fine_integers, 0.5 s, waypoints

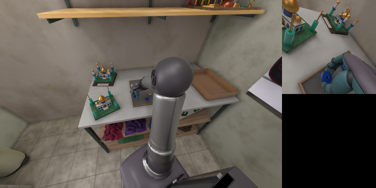R 516 -100 897, 0 0 -100, 98 21 0, 25, tips 15 26 124, 24 66 126, 6 66 125, -10 41 58, -21 40 53. Base. Camera 13 115 1466, 62 -33 -71, -47 -88 0
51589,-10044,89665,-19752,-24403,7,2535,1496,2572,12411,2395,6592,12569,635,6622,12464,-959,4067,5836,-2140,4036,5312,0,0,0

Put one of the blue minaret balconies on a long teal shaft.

56840,1890,95665,-19750,-24437,-22,1068,1682,4212,12000,2293,5600,12273,614,5967,12213,-1039,4271,5572,-2118,4056,5244,-34,52,0
